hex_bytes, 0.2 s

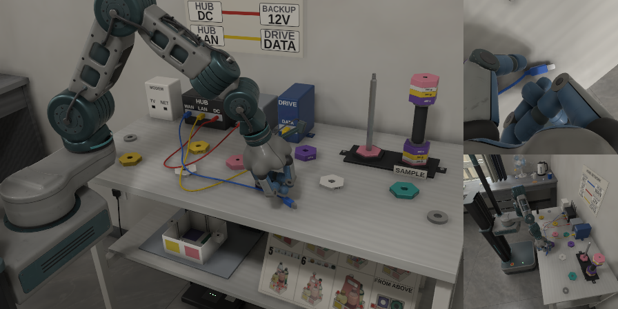R 77 604 935, 31 95 8, -41 21 -89, 4, tips 0 -39 158, -23 0 91, 0 -16 119, 8 0 140. Base. Camera 1442, -3 47 88, 100 7 0

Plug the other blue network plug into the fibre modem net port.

7CF7E98089C49538F1FC0800800800800800800800800800800800800800800800
